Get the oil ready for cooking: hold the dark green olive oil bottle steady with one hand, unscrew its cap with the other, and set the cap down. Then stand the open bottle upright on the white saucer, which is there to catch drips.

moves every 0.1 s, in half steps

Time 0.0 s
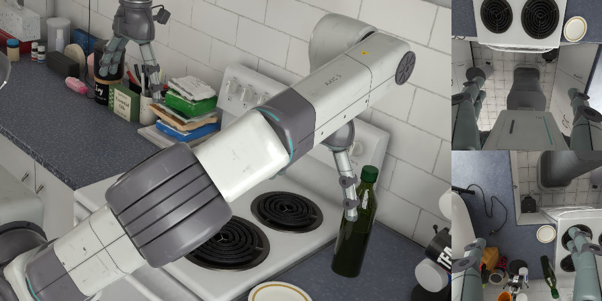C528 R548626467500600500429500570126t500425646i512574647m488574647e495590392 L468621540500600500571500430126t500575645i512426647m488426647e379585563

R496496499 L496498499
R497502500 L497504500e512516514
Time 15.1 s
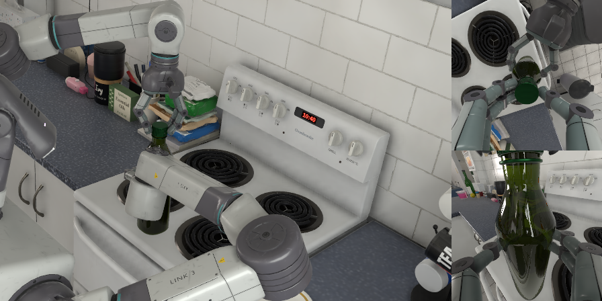C528 R481693579501530595600499499067t500457645i512541647m488541647e535649451 L480664581500600500407500464029t500525645i512478646m488480647e391633589

Lt500475490i500518494m500515493
L498496499500498500500t500477491m500516494
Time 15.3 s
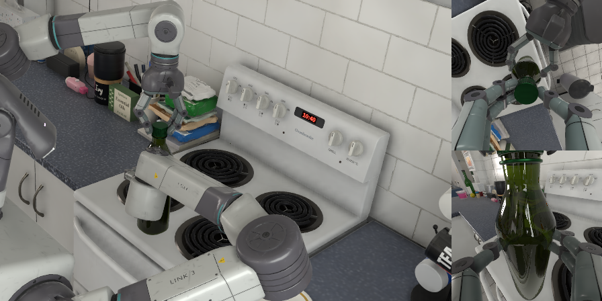C528 R481693579501530595600499499067t500458645i512542647m488541647e535649451 L480664581500600500407500464026t500523645i512478646m488480646e390633589

L498496499500486500500
L498496499500474500500t500476490i500519494m500517494
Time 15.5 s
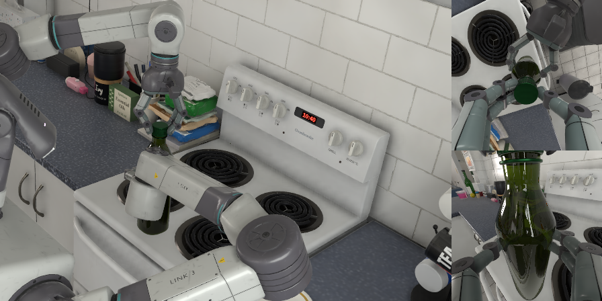C528 R481693579501530595600500499067t500457645i512541647m488541647e535649451 L480664581500600500408500461026t500523645i512479646m488480646e390633589

L498496499500466500500m500518493
L498496499500464500500t500473488i500521493m500520492
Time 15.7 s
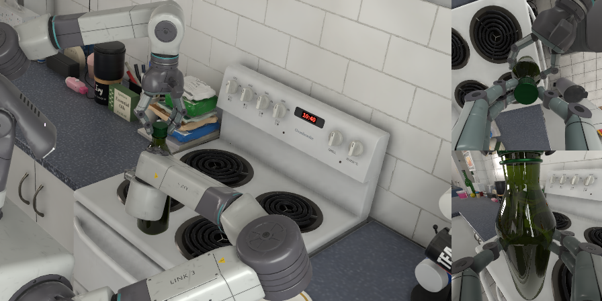C528 R481693579501530595600499499067t500458645i512541647m488541647e535649451 L480664581500600499413500451025t500522645i512480646m488480646e390633588

L498496499500464500500t500470485i500522491m500523490
L497496500500466500500
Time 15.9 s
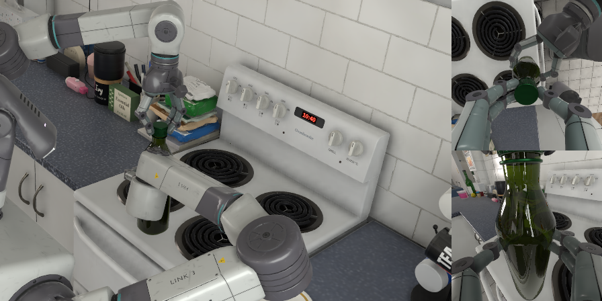C528 R481693579501530595600499500067t500458645i512542647m488541647e535649451 L480664580500600499419500441025t500522645i512480646m488479646e390632588

L497496500500478500500m500524490
hold
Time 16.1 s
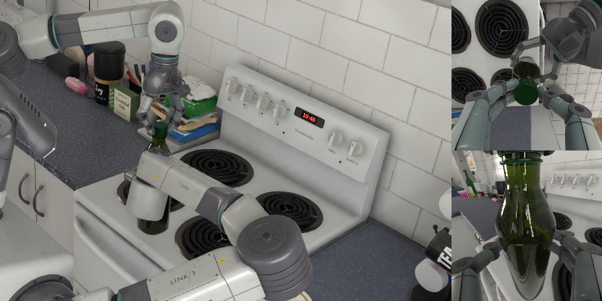C528 R480693579500530595600499500066t500458645i512542647m488541647e535649451 L480664580500600499424500435025t500522645i512480646m488479646e390632588

hold
L496496502500482500500
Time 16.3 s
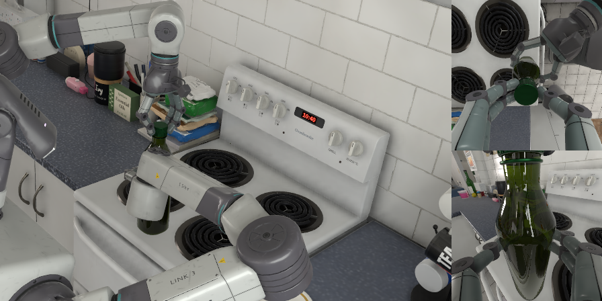C528 R480693579500530595600499500066t500458645i512542647m488541647e535649451 L480664580500600499424500435025t500522645i512480646m488479646e390632588

L495496503500468500500e501492493
L495496503500462500500
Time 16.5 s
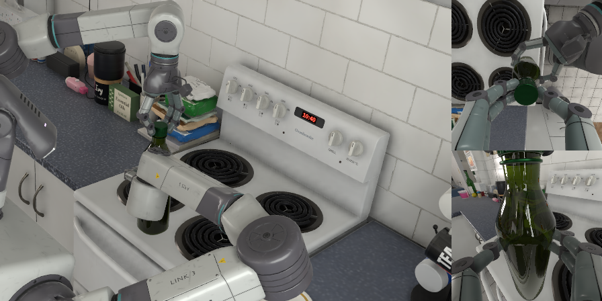C528 R480693579500530595600499500066t500458645i512542647m488541647e535649451 L480664581500600499431500428025t500522645i512480646m488479646e390631588

L496496502502462501500
L497496500502462501500
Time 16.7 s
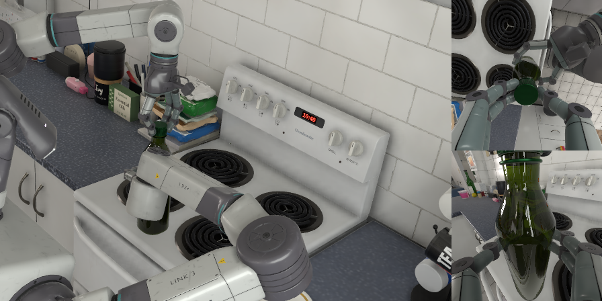C528 R480693579500530595600499500066t500458645i512542647m488541647e535649451 L480664581500600499440500420025t500522645i512480646m488479646e389631587

R501512496 L497496500500464500500
L497496500500476500500
